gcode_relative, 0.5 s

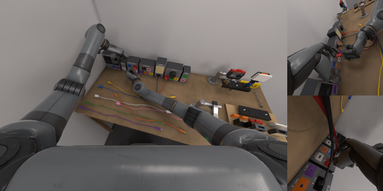R 684 76 903, 96 -23 -13, 23 97 2, 0, tips 25 43 122, 25 60 122, 6 35 77, -12 33 68. L 695 164 975, -2 -6 -100, -27 96 -6, 25, tips 17 -18 108, 27 -75 109, 6 -44 75, -13 -41 66. Base. Head 0 58. Camera 119 0 1441, 53 0 -85, 0 -100 0

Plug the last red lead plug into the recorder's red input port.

T1 G91 G1 X7.0 Y-2.2 Z0.4
T2 G91 G1 X0.0 Y0.0 Z0.0 A0.0 B0.0 C0.0 S25.4
